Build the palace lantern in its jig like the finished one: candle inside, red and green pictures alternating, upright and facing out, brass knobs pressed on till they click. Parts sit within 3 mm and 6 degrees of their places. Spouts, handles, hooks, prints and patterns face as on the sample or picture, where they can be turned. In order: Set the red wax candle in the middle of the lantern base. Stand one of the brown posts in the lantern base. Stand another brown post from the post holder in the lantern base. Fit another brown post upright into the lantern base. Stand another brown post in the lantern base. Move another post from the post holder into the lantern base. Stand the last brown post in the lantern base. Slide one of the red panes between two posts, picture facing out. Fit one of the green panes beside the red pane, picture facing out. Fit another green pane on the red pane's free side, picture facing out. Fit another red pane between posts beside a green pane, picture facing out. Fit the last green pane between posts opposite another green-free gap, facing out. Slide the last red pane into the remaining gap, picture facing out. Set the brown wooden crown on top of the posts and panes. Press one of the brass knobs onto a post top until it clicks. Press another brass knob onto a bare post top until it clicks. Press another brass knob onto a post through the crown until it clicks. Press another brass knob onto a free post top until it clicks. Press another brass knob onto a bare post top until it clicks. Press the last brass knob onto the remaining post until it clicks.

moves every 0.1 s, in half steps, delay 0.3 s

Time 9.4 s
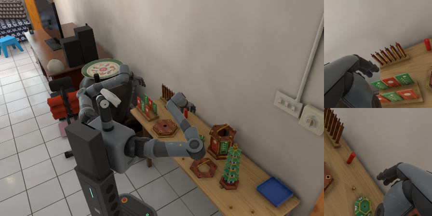C537 R528770593499600500559501581096t517487622i529606624m506607625r482607621e532743485 L446756659501600500442500418096t517513622i529394623m506393625r482393621e351753637

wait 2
Rr501490501
Rr504458495
Rr505437468
Rr503449449
Rr501478455
Rr500497477
Rr500500492
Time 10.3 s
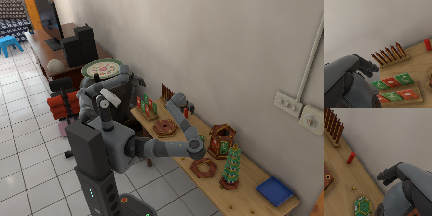C537 R528770593499600500559501581096t517487622i529606624m506607625r486562613e532743485 L446756659501600500442500418096t517513622i529394623m506393625r482393621e351753637

Rr500500497
R501504513t500506502i499494501m500494500 L489488495
R502510534500498500500t500511502i499489501m500488500 L472470490
R507518562503496499500t500512502i499489501m500488500 L460458486
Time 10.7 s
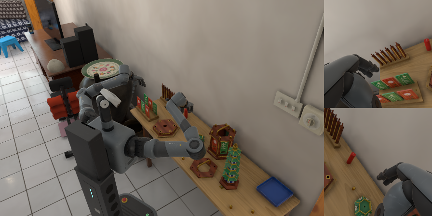C537 R528770593499600500559500581096t517487622i529606624m506607625r487540568e532743485 L446756659501600500442500418096t517513622i529394623m506393625r482393621e351753637

R510524590503496499500t500512500i499488500m500488500 L456454485
R511530606503496499500t500509500i499488500m500488500 L467468490
R512532611503494499500t500509500i499489500m500488500 L486486496
R512532611503494497500t500511500i499489500m500488500
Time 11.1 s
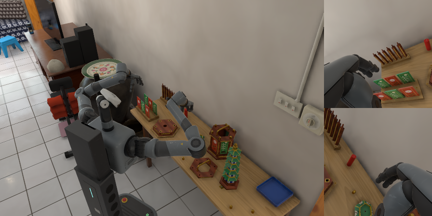C537 R529772600500600500558500582082t517497624i528595625m506596625r487540567e535747493 L441751657501600500442501418096t517513622i529394623m506393625r482393621e348751635

R512532611503496497500t500510500i500495500m500495500e486518599
R511532606503496497500t500508500i500495500m500495500
R511534602503494497500t500503499i500496499m500496499
R511538597t501517497i499488498m500488497r500500497
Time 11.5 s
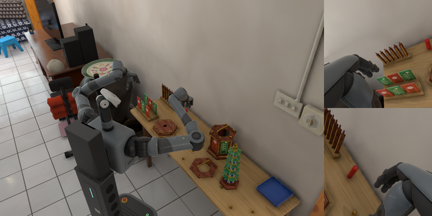C537 R531778624500600501554499584056t517509624i527581625m506582625r487540567e535755515 L437746656501600500442501418096t517513622i529394623m506393625r482393621e345749634

R511542593503496499500t500500499i500499500m500499500r500500499
R510544586503496497500t501514497i500495499m500494499r500500499
R509548578505496498500t499493501i500505501m500505502r500500502
R507554567
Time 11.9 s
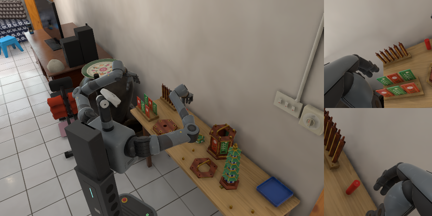C537 R534786646501600501551498586038t517520623i526573624m506574624r487540566e530758534 L437746656501600500442501418096t517513622i529394623m506393625r482393621e345749634

R507562552503498499500
R506556536i500502500
R503544517t500499500
R502526505
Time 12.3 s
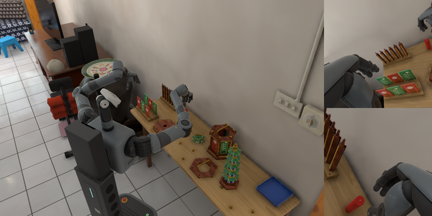C537 R535797663501600503549497587037t517521623i526574625m506575625r487540567e521762549 L437746656501600500442500418096t517513622i529394623m506393625r482393621e345749634

hold
R500502500
hold
hold
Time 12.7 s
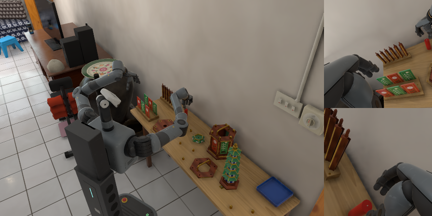C537 R536806667502600503548496588042t516518623i526576625m506576625r487540567e516766553 L437746656501600500442500418096t517513622i529394623m506393625r482393621e345749634

R500502500e503492499
R500510500e502496496
R498518499
R496530498
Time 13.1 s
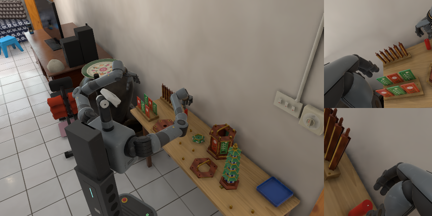C537 R536806668502600504548496587042t517518623i526576625m506576625r487540567e516766553 L437746656501600500442500418096t517513622i529394623m506393625r482393621e345749634

R498534499
R498536499
R498530499
R498522499
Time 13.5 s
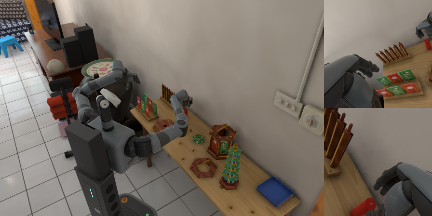C537 R536810667502600504548496587042t517518623i526576625m506576625r487540567e516767553 L437746656501600500442500418096t517513622i529394623m506393625r482393621e345749634

R500512500
hold
hold
Rt500501500m500499499
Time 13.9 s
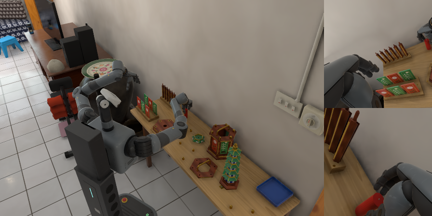C537 R535817667502600504548496587042t517518623i526576625m506576625r487540567e516770553 L437746656501600500442500418096t517513622i529394623m506393625r482393621e345749634

Rt500506500i499494500m500493499
Rt500512500i499489500m500488500
Rt500508500i499492500m500492500
Rt501505499i500498499m500499499r500500499
Rt501511497i500495498m500496498r500500497
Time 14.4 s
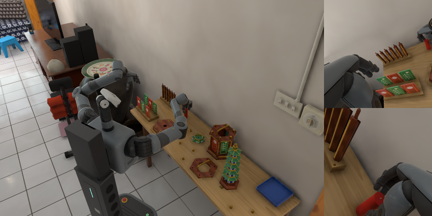C537 R535818667502600504548496587039t517519623i526575625m506574624r487540567e515770553 L437746656501600500442500418096t517513622i529394623m506393625r482393621e345749634

Rt502518495i499491498m500492497
Rt501514496i499492498m500493498r500500497
Rr500500497
Rt501513496i499492498m500494498r500500497
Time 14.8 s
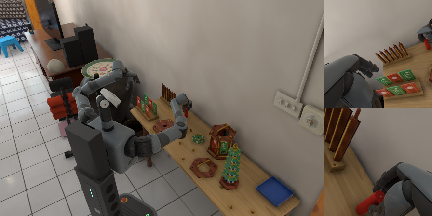C537 R535818667502600504548496587022t517529623i525567624m506567624r487540566e515770553 L437746656501600500442500418096t517513622i529394623m506393625r482393621e345749634

Rt501514496r500500497
Rm500493498r500500497
R498488499
R498470499500498500500t502515496r500501497
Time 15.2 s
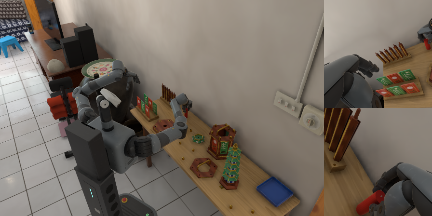C537 R535818667502600504548496587019t517530623i525566624m506565623r487540562e515770553 L437746656501600500442500418096t517513622i529394623m506393625r482393621e345749634

R491448491500492500500
R474430480500482500500
R454430462500468500500r500501499
R432448445500452500500e547482440
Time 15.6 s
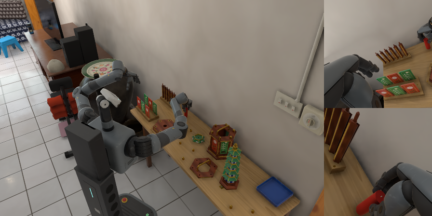C537 R535816667502600504548496587019t516530623i525566624m506565624r487540559e516769553 L437746656501600500442500418096t517513622i529394623m506393625r482393621e345749634

R419470435498442499500
R411484429497438501500
R409496428499436502500
R409500428499436502500
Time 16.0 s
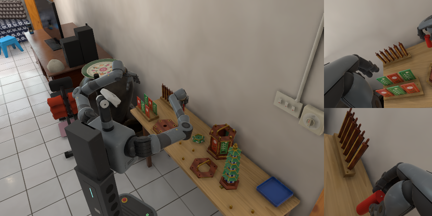C537 R526802660502600504527495596019t517530623i525566624m506565624r487542557e524765544 L437746656501600500442500418096t517513622i529394623m506393625r482393621e345749634

R414506433499440502500
R420510438499444502500
R439514451499456502500
R459518469499470502500
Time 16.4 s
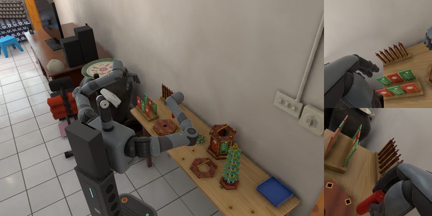C537 R507800645500600505481495598019t517530623i525566624m506565624r487542557e530765531 L437746656501600500442500418096t517513622i529394623m506393625r482393621e345749634

R479516484497484501500
hold
R498502499
R500500500499500502500
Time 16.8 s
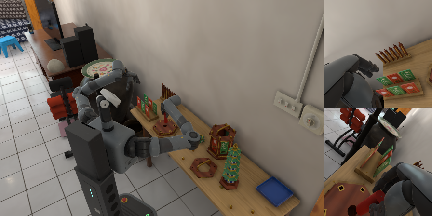C537 R494802635498600505450495587019t517530623i525566624m506565624r487542557e532767526 L437746655501600500442500418096t517513622i529394623m506393625r482393621e345749634

hold
hold
R500502500
R498508499
